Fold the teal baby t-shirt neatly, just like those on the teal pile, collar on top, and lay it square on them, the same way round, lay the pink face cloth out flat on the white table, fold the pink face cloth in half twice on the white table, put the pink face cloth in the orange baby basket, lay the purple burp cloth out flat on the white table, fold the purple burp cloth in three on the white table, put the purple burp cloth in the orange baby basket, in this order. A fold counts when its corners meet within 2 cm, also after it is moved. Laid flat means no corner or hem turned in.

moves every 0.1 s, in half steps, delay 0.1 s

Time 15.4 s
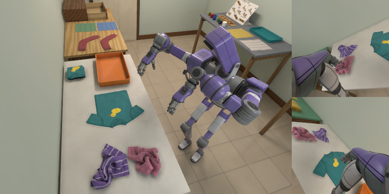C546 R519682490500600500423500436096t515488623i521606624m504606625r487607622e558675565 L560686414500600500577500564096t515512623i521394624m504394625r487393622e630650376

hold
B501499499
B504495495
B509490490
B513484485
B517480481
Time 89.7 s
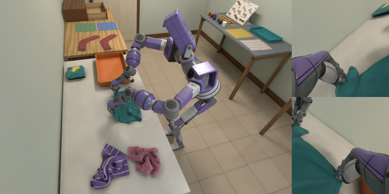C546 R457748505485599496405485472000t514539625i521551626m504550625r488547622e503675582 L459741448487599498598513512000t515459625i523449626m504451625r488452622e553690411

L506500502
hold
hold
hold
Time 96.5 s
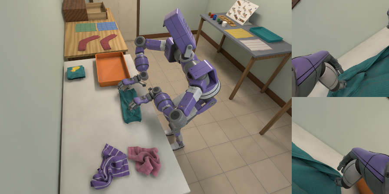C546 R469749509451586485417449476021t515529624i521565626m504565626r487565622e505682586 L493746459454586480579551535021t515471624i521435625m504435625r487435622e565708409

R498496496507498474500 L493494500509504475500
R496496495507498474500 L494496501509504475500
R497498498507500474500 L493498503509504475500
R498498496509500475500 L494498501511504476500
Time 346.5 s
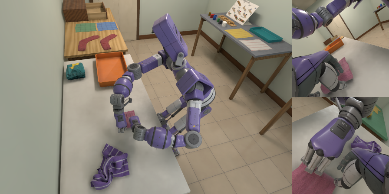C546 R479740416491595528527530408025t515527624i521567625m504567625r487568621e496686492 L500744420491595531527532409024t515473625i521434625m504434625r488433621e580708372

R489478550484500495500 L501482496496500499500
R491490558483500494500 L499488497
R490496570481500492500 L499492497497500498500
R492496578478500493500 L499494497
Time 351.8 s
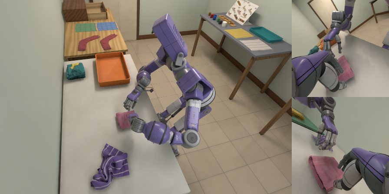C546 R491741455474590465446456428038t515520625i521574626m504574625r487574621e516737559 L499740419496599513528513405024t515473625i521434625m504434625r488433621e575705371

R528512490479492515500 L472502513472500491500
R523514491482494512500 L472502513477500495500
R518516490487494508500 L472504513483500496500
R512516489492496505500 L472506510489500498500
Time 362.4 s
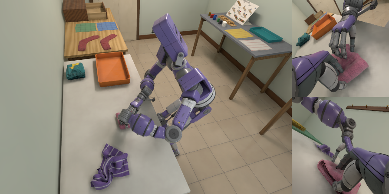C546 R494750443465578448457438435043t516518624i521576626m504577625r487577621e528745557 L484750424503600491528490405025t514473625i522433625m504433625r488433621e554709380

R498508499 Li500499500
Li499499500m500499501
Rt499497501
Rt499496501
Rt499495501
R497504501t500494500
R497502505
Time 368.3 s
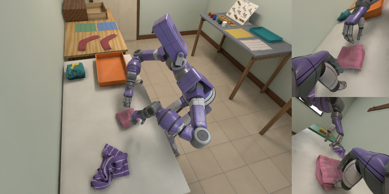C546 R487741463494590456488456411029t515524624i521569625m504569625r487570621e503708579 L507735420505600498593494464025t514473625i521434625m504433626r488432622e586695367

R502506501492504502500 L499506538499472494500
R500506500492504502500 L500508540498470492500
R499506502492504502500 L498508547498468492500
R497506501492504502500 L495508552498464492500
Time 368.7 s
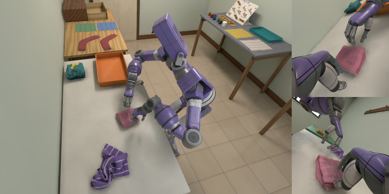C546 R487742463492587452486451414030t515524624i521569625m504569625r487570621e505710580 L507737428511599498598489484025t514473625i521434625m504433625r488432622e576703371

R498506499490504501500 L494510553500464493500
R498508499490502501500 L495510552501466491500
R498508499492502502500 L496512550501468491500e431524544
R498508499493504503500 L495514544500472493500e438506536
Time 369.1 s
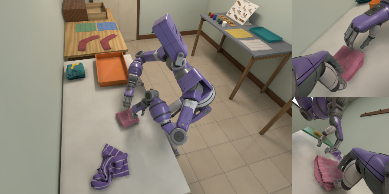C546 R487743462490584446485446418030t515524624i521569625m504569625r487570621e508713581 L506739439516599502598483509025t514473625i521434625m504433626r488432622e560713379

R498510499494502501500 L496516536501478496500e454500527
R498510499494502501500 L498518525501484496500e469502518
R498514499 L498524513499490497500e486498507
R499516497 L498534506e501500498
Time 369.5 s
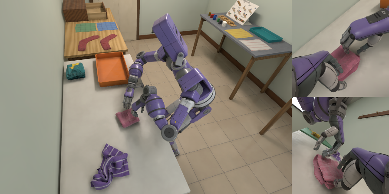C546 R486745462488581443484442420030t515524624i521569625m504569625r487570621e510715581 L506742447520598505594479526025t514473625i521434625m504433626r488432622e550714385

R499520497 L499538502e512506496
R502524497 L502538501e517512496
R502522497 L500532500
R502518497 L500524500
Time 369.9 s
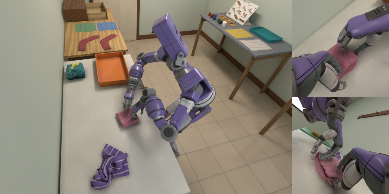C546 R486749462488581443484442421030t515524624i521569625m504569625r487570621e511717581 L506749447520598505594479527025t514473625i521434625m504433625r488432622e551715385

R501512498 L501514498
R500508500
hold
R498504499 Li501498501
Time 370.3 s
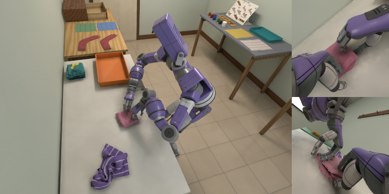C546 R487751461488581443484441421028t515526624i521569625m504569625r487570621e511718580 L505752447519598505594480527024t514473625i521434625m504434625r488433621e553715385

Rt500497501 Li501498500m500498501
R501502498t500496501
R504500498
R505500496t501496501 Lm500497501r500498501
R505500496t501496501 Li500498501
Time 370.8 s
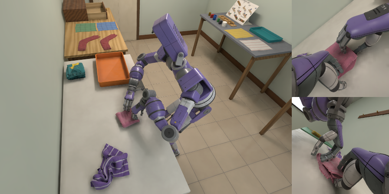C546 R487751461488581443484441421028t514526624i521569625m504569625r487570621e511719580 L505752447519598505594480527024t514473625i521434625m504434625r488433621e553716385

R507502497t501496501
R508502495t502496501 Li500498501
R508502495
R508502495 Lm499497502
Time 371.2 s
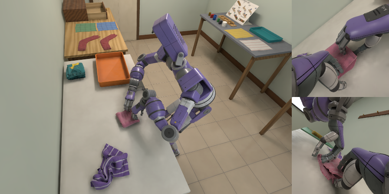C546 R488751460488581443484441421029t514525625i521569625m504569625r487570621e512720579 L506752447519598505594480527025t514473625i521434625m504434625r488433621e553716385

R507504497t502496500
R507504497 Lr499498501
R505504496 L500508500
Rt502495501 Li500498500m500496501
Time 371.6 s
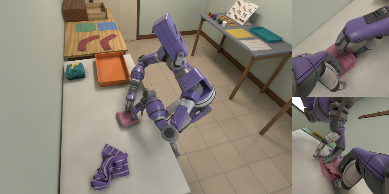C546 R489751460488581443484441421029t514525624i521569625m504569625r487570621e513721579 L506752447519598505594480527025t514473625i521434626m504434625r487433622e553716385

Lr500497501
Rt503496501 Li500497500
hold
R500502500 L501500498
R500500500499500497500 L501488498504498498500
R500502500 L501478498
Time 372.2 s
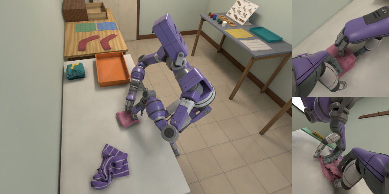C546 R490751460488581443484441421030t515524624i521569625m504569625r487570621e513721579 L506751447519598505594480527025t514473625i521433625m504433625r487433622e552715385

L499470497r500498500
L500468488500504500500i500501500r500500499
Rt501497500 L504468476499508504500i500502500m500502500r500502499
R500502500t500497500 L506470468499512509500m500503499
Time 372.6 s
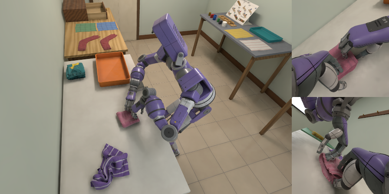C546 R490751460489581442483441421030t516524625i521569625m504569625r487570621e513721579 L506746446520598506594479527028t514473625i521431625m504430626r487430622e552713384

R500500500 L506472466499512509500
R500494500t500497501 L505476463499514509500
R500488500 L503480462498518511500
R500484500t499501500 L504484457498520511500
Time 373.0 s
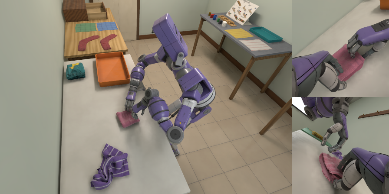C546 R490751460489581443483441421032t516521625i521569625m504569625r487570621e513721579 L507740439514599504597485519025t514473625i521433625m504433625r487432622e559708378

R500482500t499503499 L504486457500520512500
R500482500 L504488457500520512500
R500482500 L504488457500520512500
R501484498503500499500t500501500 L502488456501520510500
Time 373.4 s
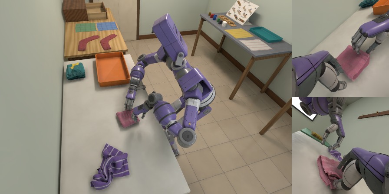C546 R490747460489581442483441421030t515523624i521569625m504569625r487570621e513720579 L507737430506600501600494504025t514473625i521433625m504433625r487432622e573701370

R501484496506500499500 L502492456502522508500
R500486493511500498500 L498492456502522508500
R498488492514500497500 L498494456501520506500
R499488490517500496500 L496494455501520506500
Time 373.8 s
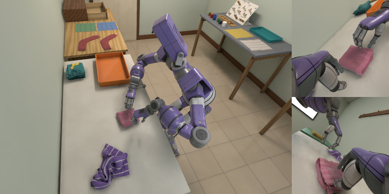C546 R490744459489583446483445418030t515524624i521569625m504569625r487570621e511719578 L507735421500600501599500489025t514473625i521433625m504433625r487432622e587692366

R499488490519498496500 L496494455501520506500
R499490490519498496500 L498496456501520506500
R499490490519500496500 L497496453501520506500
R501490491517500496500 L497496457502520504500
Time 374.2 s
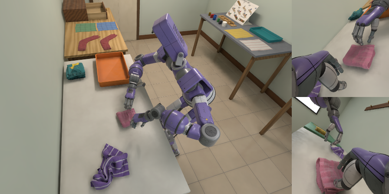C546 R490742457492590457482456412030t515524624i521569625m504569625r487570621e505717573 L506734412496600502597504474025t514473625i521433625m504433625r487432622e596684366

R501490491516500498500 L497494460502518504500
R499494494513500499500 L498496470502512504500
R499494494508500498500 L500496478501508503500
R499496497504500498500 L499498490499506502500
